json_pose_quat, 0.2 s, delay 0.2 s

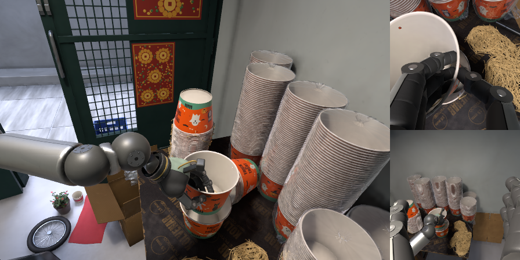R 466 -13 768, 56 82 -8, 83 -56 0, 126, tips 0 -75 145, 23 74 147, 0 74 147, -23 74 147. L 611 446 248, 51 47 -72, 39 -87 -29, 0, tips 0 10 144, 23 -5 147, 0 -4 146, -23 -7 146. Camera 738 102 716, -35 73 -59, 87 48 8
{"right": {"position": [0.466, -0.013, 0.768], "rotation": [0.318, -0.649, -0.342, -0.601], "gripper": 0.126, "thumb": [0.000, -0.075, 0.145], "index": [0.023, 0.074, 0.147], "middle": [0.000, 0.074, 0.147], "ring": [-0.023, 0.074, 0.147]}, "left": {"position": [0.611, 0.446, 0.248], "rotation": [0.207, -0.916, -0.144, -0.313], "gripper": 0.000, "thumb": [0.000, 0.010, 0.144], "index": [0.023, -0.005, 0.147], "middle": [0.000, -0.004, 0.146], "ring": [-0.023, -0.007, 0.146]}}

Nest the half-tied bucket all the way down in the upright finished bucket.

{"right": {"position": [0.465, -0.014, 0.769], "rotation": [0.318, -0.648, -0.342, -0.601]}, "left": {"position": [0.612, 0.444, 0.201], "rotation": [0.207, -0.916, -0.139, -0.315], "gripper": 0.001, "thumb": [0.000, 0.004, 0.141], "index": [0.023, 0.001, 0.144], "middle": [0.000, -0.002, 0.145], "ring": [-0.023, -0.002, 0.143]}}
